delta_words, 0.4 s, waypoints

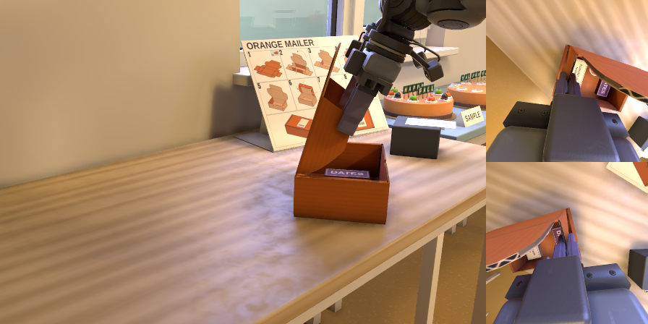R 213 187 995, -39 92 9, 29 3 96, 6. L 170 188 790, -39 92 7, 11 -3 99, 6. Base. Camera 1133, 0 30 95, 100 0 0

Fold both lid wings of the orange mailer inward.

R right 21 down 32 near 7 tipaway 3 cw 1 tipleft 16 close 6 L right 22 down 31 near 3 tipaway 4 ccw 1 tipleft 16 close 6 B500500500
